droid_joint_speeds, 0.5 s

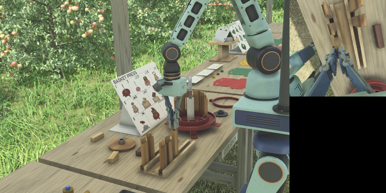R joints -38 18 -3 131 2 31 -56, 316 209 971, 0 1 -100, 100 0 0, 7. Torso joints 425. Base. Camera -276 1368 1509, 50 -81 -31, -86 -51 -6

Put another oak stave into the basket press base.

[0.53, -0.33, -0.15, 0.27, 0.00, 0.06, -0.69, 1.00, 0.000, 0.000, 0.000, 0.000]
